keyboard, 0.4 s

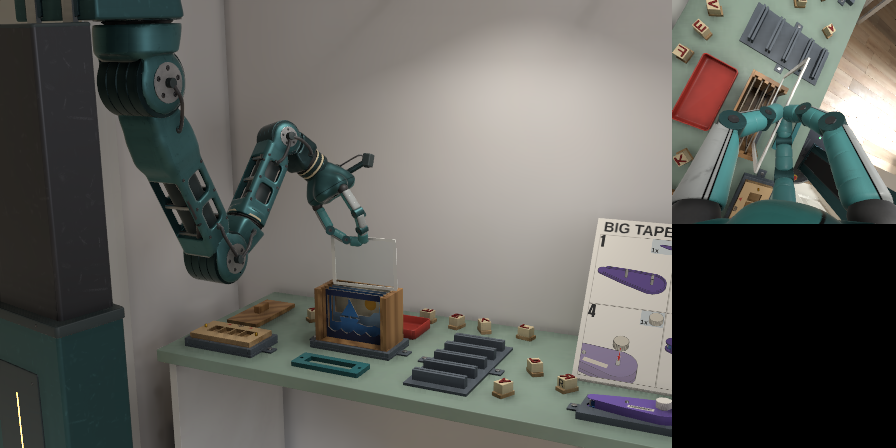R 36 412 1695, 49 83 -28, -48 0 -87, 0, tips 0 -9 152, 6 3 151, -5 3 151. Camera 642, -1 22 98, 100 2 0

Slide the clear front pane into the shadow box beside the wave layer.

> a19 f1 i1 z39 index 1 0 1 middle -1 -1 1
